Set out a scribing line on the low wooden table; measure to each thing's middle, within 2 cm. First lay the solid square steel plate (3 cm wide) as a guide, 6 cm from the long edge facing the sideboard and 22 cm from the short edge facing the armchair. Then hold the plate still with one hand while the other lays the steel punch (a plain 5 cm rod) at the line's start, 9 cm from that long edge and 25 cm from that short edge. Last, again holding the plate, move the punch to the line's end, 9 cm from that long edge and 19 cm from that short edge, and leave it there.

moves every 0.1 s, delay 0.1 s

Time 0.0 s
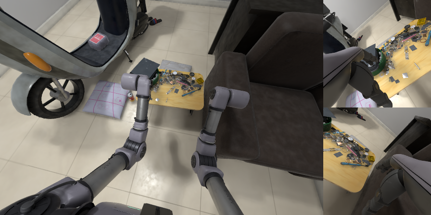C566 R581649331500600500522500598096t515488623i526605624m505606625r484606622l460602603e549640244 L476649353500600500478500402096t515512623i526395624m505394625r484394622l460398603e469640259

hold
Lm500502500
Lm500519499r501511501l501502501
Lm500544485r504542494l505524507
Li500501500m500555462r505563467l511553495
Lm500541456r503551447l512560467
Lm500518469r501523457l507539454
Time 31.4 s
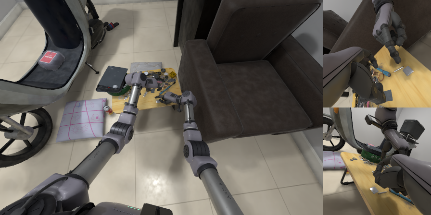C566 R504686345451587503431459559000t533578594i526610622m505540564r489537559l473536554e539630256 L488678368505598521402509483024t515481608i523426609m505456574r489460566l473462559e454631278

hold
hold
hold
hold
hold
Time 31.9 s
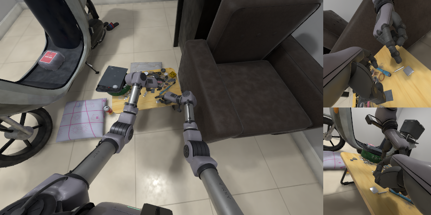C566 R504686345451587503431459559000t533578594i526610622m505540564r489537559l473536554e539630256 L488678368505598521402509483024t515481608i523426609m505456574r489460566l473462559e454631278

hold
hold
hold
hold
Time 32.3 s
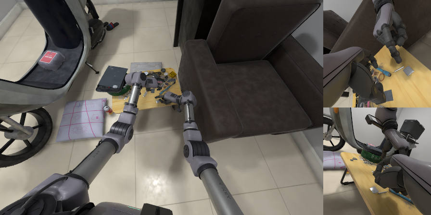C566 R504686345451587503431459559000t533578594i526610622m505540564r489537559l473536554e539630255 L488678368505598521402509483024t515481608i523426609m505456574r489460566l473462559e454631278

hold
hold
hold
hold
hold
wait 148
done
